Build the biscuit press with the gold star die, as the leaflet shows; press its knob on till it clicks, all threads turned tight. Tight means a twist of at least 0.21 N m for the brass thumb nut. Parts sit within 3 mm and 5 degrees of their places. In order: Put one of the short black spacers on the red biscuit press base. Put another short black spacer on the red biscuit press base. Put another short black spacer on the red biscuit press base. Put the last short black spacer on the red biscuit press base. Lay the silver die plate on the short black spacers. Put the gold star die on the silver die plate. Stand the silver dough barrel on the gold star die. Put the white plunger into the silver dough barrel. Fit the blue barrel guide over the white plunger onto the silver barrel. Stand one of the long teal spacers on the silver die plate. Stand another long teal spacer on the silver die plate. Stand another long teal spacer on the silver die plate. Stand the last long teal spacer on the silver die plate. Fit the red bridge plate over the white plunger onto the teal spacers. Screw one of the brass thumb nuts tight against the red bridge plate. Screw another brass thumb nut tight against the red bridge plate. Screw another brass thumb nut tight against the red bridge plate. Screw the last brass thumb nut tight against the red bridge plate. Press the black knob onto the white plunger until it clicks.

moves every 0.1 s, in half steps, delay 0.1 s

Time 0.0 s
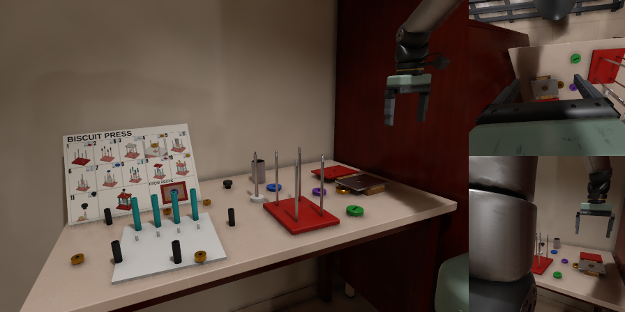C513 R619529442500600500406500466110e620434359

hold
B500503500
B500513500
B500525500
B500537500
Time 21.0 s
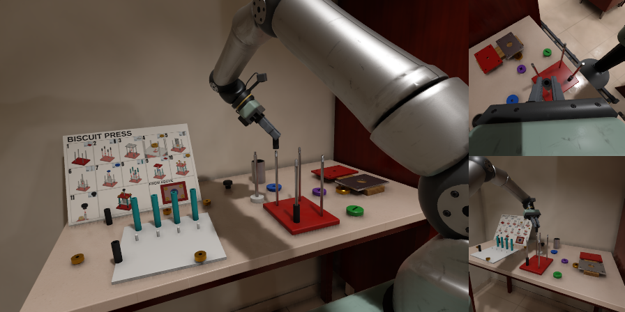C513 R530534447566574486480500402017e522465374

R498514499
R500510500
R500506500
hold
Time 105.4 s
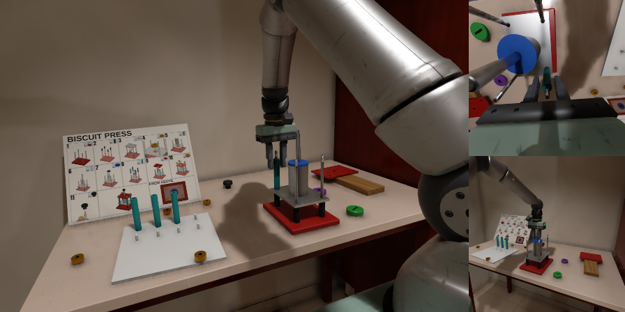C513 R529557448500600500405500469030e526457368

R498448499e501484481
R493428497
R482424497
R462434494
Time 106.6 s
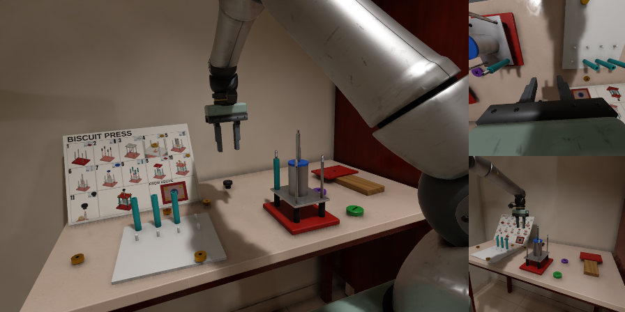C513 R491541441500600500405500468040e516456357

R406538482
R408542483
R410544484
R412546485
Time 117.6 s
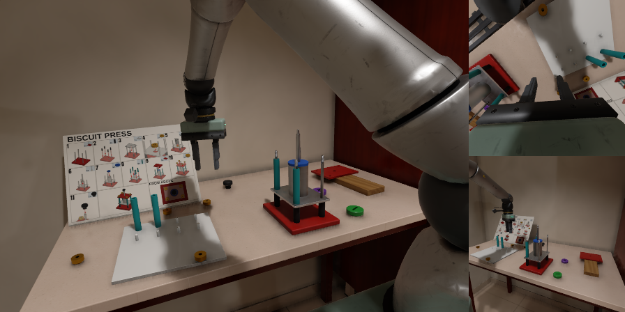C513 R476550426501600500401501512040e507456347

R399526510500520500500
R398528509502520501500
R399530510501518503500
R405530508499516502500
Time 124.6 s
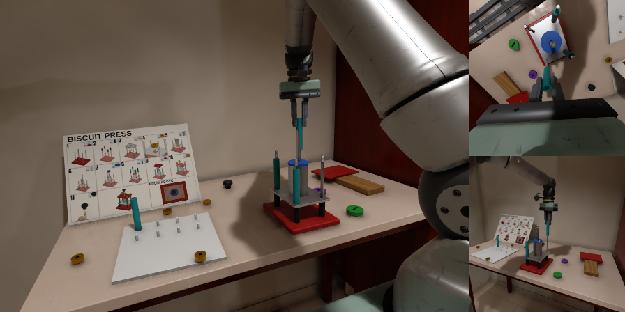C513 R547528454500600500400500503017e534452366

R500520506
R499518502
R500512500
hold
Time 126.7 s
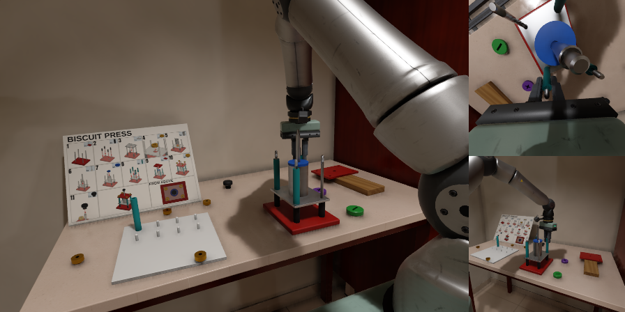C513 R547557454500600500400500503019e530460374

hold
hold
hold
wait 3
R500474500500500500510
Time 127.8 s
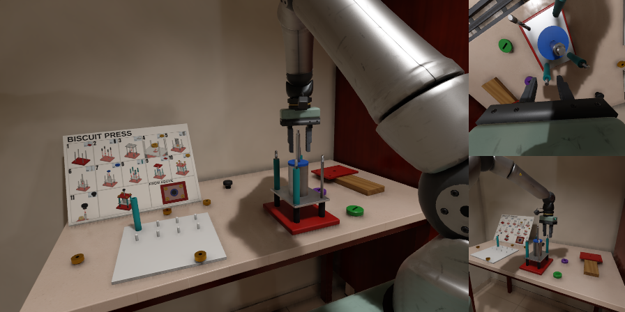C513 R547546454500600500400500503040e532457371

R464470492
R437486486
R413494481500498500500e465498473
R399500478e459502473
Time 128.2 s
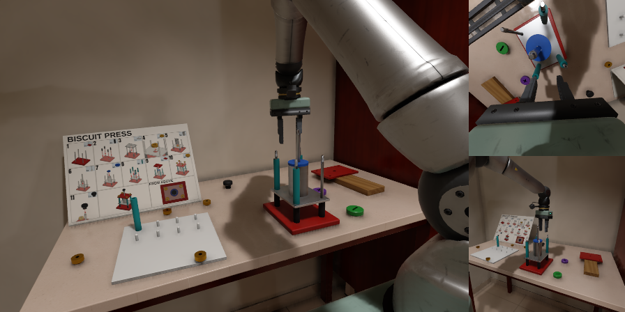C513 R534540451500600500400500503040e528454365

R395504476e460502476
R397506477e461504478
R397510477
R397512477
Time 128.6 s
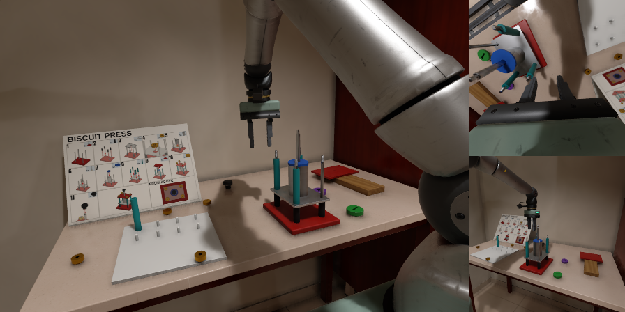C513 R511541446500600500400500503040e519455360

R397512477
R397514477
R397514477500498500500
R397516477
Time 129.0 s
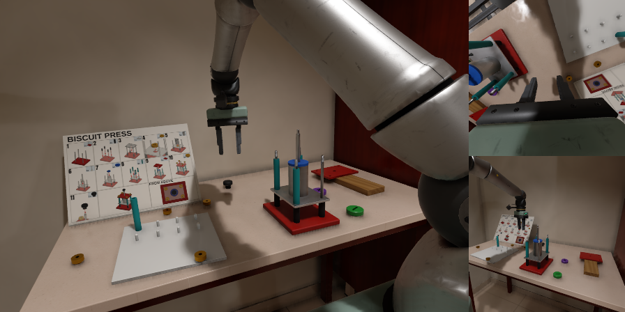C513 R489544440500600500400500502040e511459357

R397516477e456530491
R399518478e454534491
R397520477e457538494
R399520478e460540499
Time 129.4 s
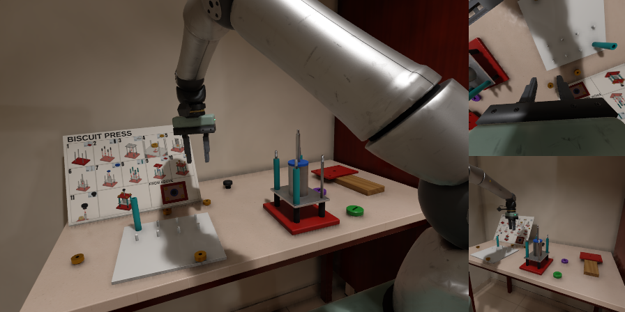C513 R466548435501600500400501502040e501466355

R399522478499498502500e460544499
R399524478
R400526476
R401528478
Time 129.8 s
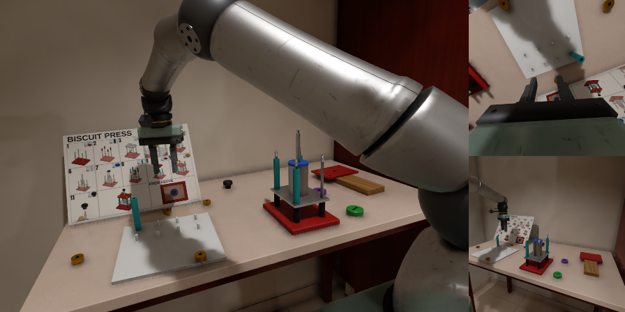C513 R446552431500600500400500501040e494474355

R405530480
R423534483
R445534487
R470534495
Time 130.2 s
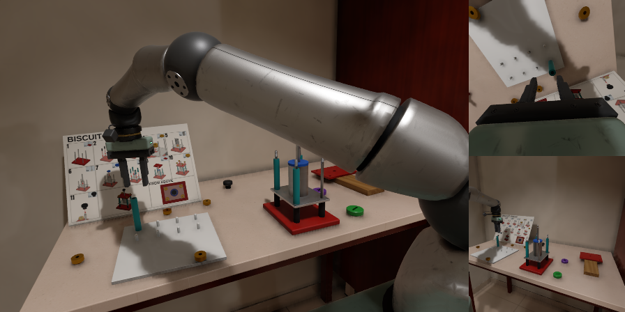C513 R428559426500600500400500501040e487488358

R490536498
R500522500
R500506500
hold
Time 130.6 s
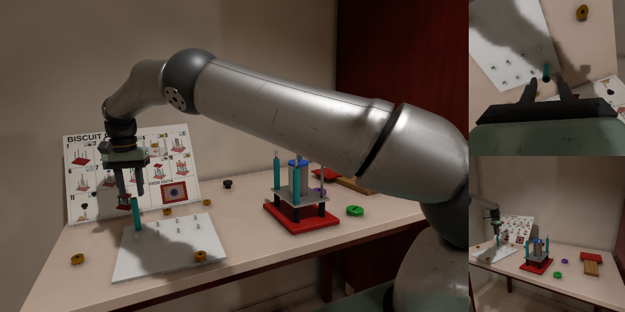C513 R425565426500600500400500501040e485494359

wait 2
R502518501
R502538501
R501544503
R502536501
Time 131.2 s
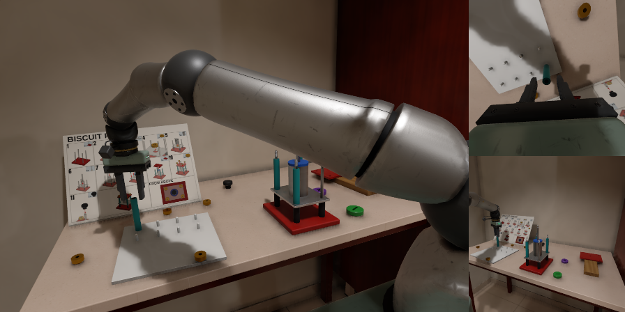C513 R425570426500600500400500501040e484496360

R502520501
hold
hold
R499500502500500500460
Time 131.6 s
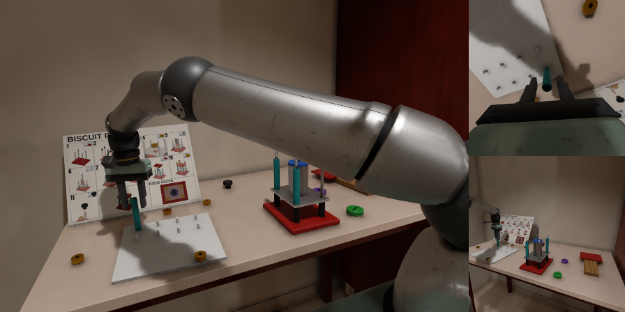C513 R426574426500600500400500501040e484497360

hold
R500500500
hold
hold
hold
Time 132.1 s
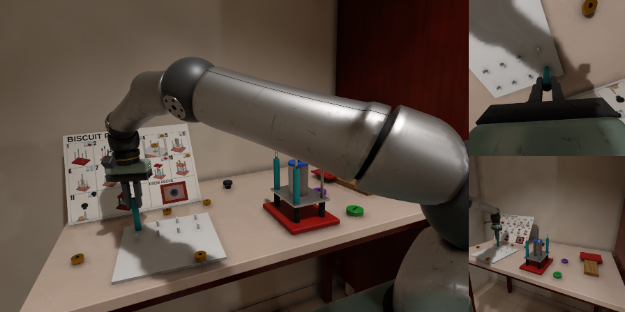C513 R425574426500600500400500501016e484497360

R500476500
R502456501
R514458501
R533472504500498500500
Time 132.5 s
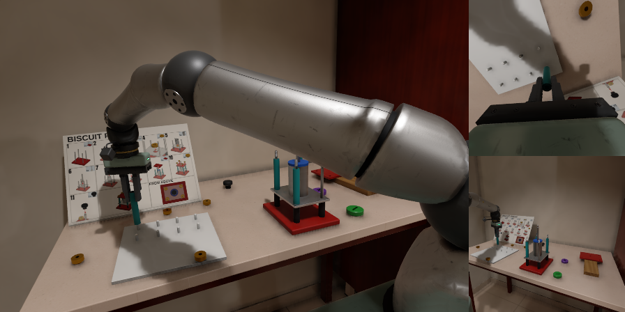C513 R427567426500600500400500501016e485493359

R559470504e516440476
R585466503501498498500
R596462501
R602462503500498500500
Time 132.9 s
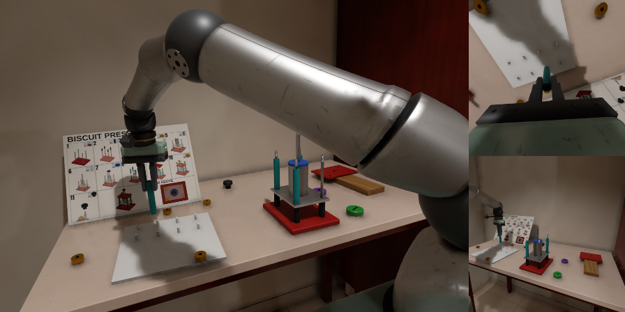C513 R443560427500600500400500499016e491477354

R603462502498496499500
R603462502499496497500
R601464501501496498500
R601462501500496500500e546448482
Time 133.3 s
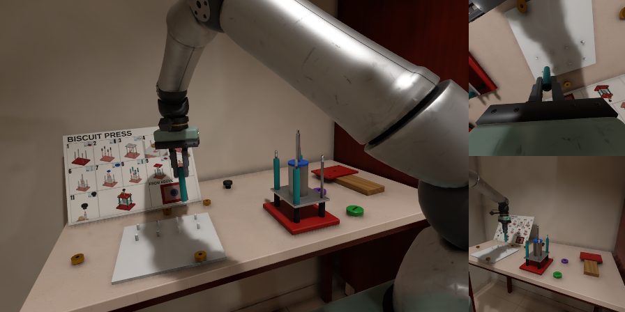C513 R463553428500600500400500497016e499466351

R601462501498496499500
R601464501
R603464502501496498500
R603464500
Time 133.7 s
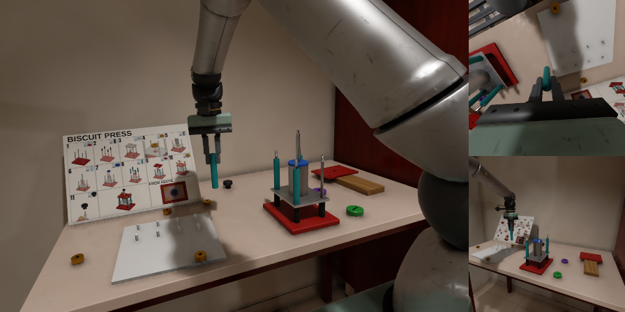C513 R486545428500600500400500494016e510454348

R603464500500496500500
R603464500498496499500
R601464501498496499500
R601464501501496498500e546474488
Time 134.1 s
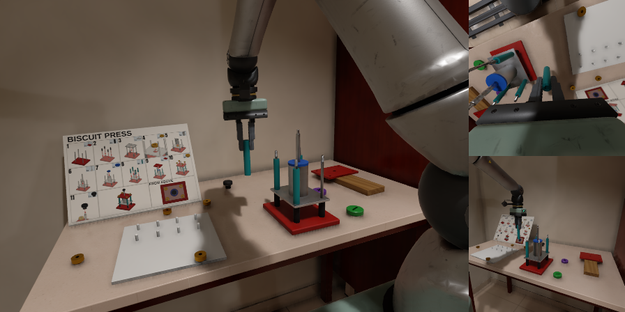C513 R511536428500600500400500490016e526444345

R603464500501496498500e544478487
R602466497500496500500e545480490
R603466500
R601466499500498500500
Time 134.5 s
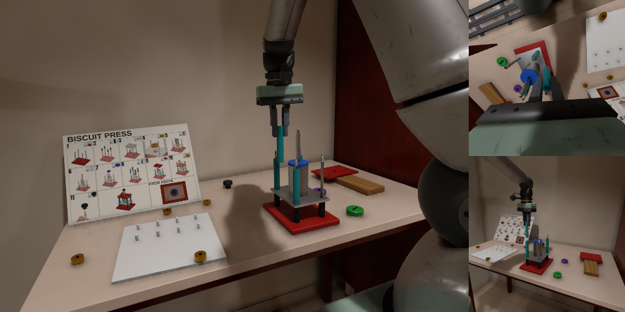C513 R531529428500600500401500488016e534440342

R600468498498496499500
R593470498
R570478497
R545490496501500498500
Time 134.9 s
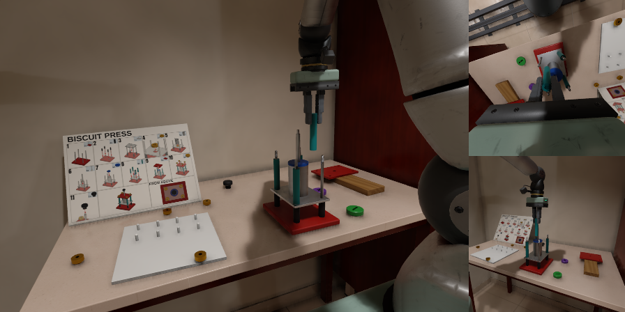C513 R552522427499600499401499486016e543437341

R520510497
R507524498
R500520500
R500508500
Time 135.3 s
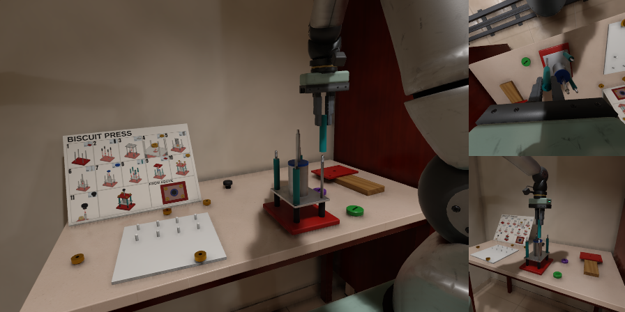C513 R557525427500600500401500486016e544437342

hold
hold
hold
R500506500
R498512499
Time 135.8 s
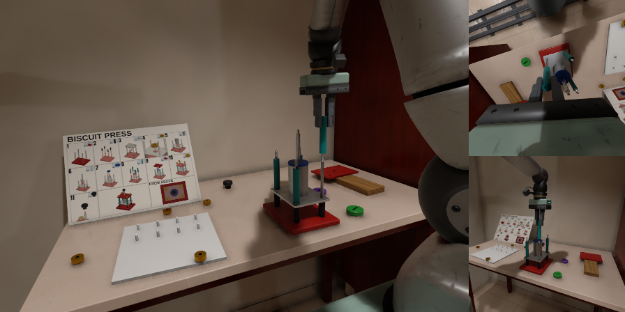C513 R557525427500600500401500486016e544437342

R498514499
R500512500
hold
R500502500
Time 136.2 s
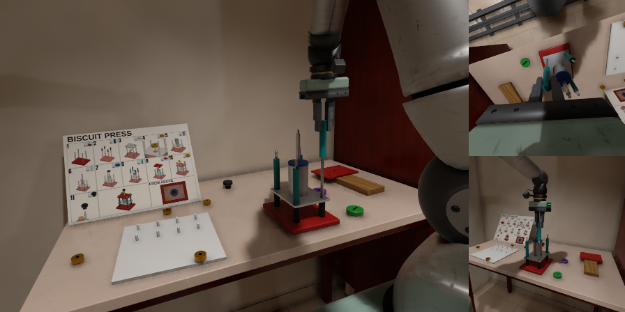C513 R557528427500600500401500486016e543438343

hold
hold
R499506504496500500500
R498514506492500499500
R498520506
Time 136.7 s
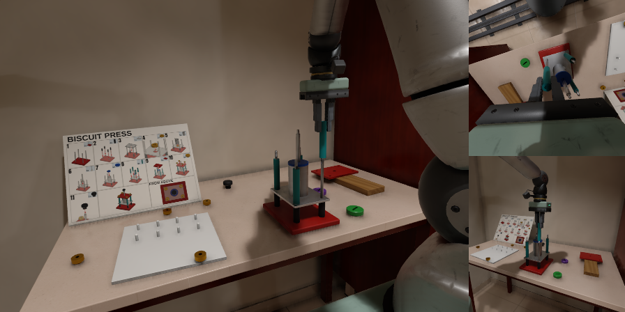C513 R556528427500600498401500486016e543438344

R501518503
R502510501
R500504500
hold
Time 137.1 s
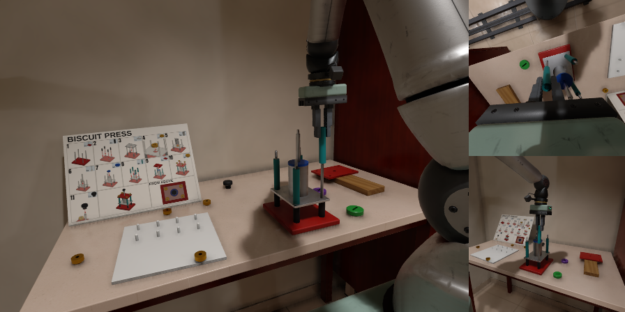C513 R556532427501600496401500486016e541440347

hold
R501508496504500501500
R500522494508500501500
R500540496e491502501
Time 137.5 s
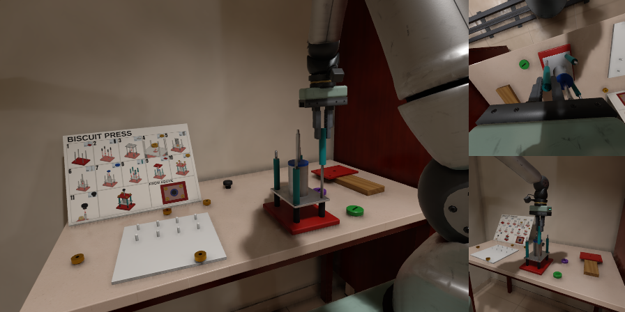C513 R556534427500600498401500486016e541440346

R501556498e481512521
R500570500e481518531
R501574498e484520535
R501564498e486518531
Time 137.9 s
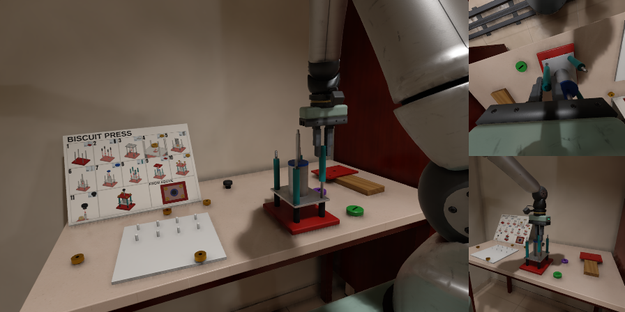C513 R556547427500600500401500486016e539442350

R500550500e490516526
R500534500e493512519
R500520500e496508511
R500508500e498502506
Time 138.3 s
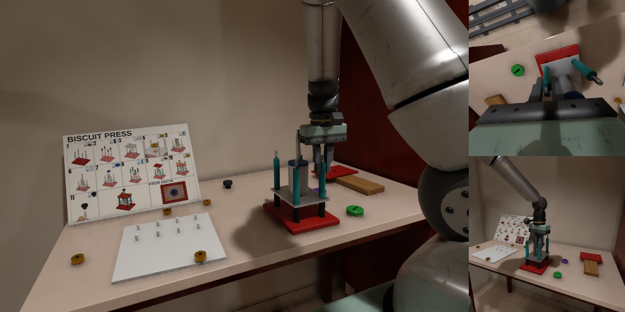C513 R556557427500600500401500486016e536445356

Re499500502
hold
hold
R500500500500498500514
hold
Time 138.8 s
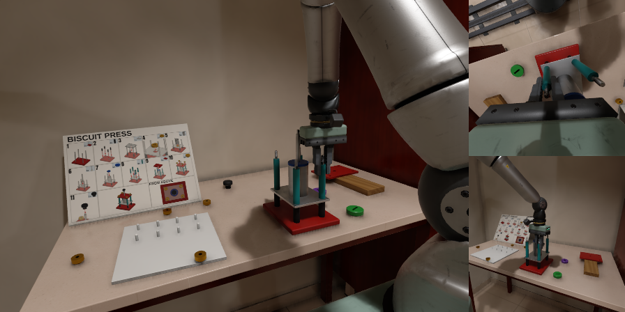C513 R556557427500600500401500485022e536445356

hold
hold
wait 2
R500482500
R500462500
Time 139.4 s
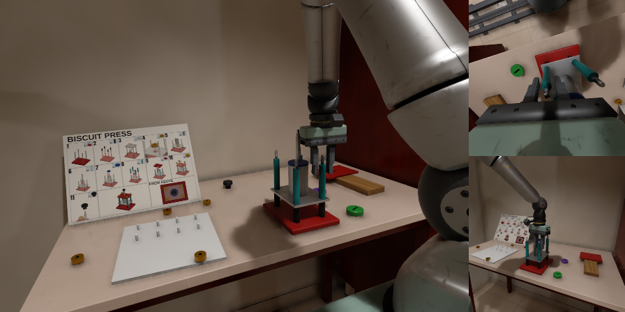C513 R556557426500600500401500485030e536445356

R500450500
R500448500
R500444500
R500444500
